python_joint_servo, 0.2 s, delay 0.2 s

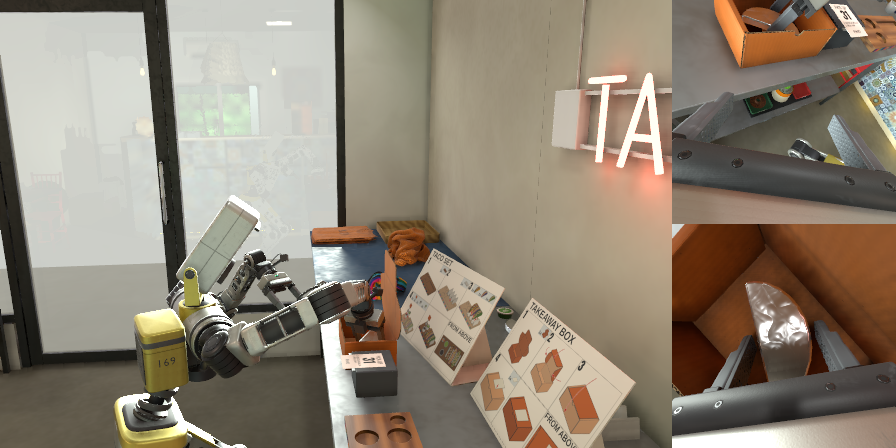R joints -53 146 53 98 -69 50 17, 528 -121 42, 34 25 -90, 59 -81 0, 68. L joints 46 43 -16 135 -91 85 16, 364 93 118, 32 -75 -58, -85 -50 17, 110. Torso joints 224. Base. Camera -265 -1419 757, 45 86 -22, 88 -47 -2
right.servo_j([-0.927, 2.552, 0.925, 1.703, -1.196, 0.864, 0.300])
right.gripper.move(0.068)
left.servo_j([0.811, 0.748, -0.273, 2.355, -1.592, 1.486, 0.282])
left.gripper.move(0.110)
torso.move(0.224)
base.move(0.000, 0.000, 0.000)

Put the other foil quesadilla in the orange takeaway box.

right.servo_j([-0.842, 2.544, 0.953, 1.683, -1.121, 0.956, 0.289])
left.servo_j([0.811, 0.748, -0.273, 2.356, -1.591, 1.486, 0.283])
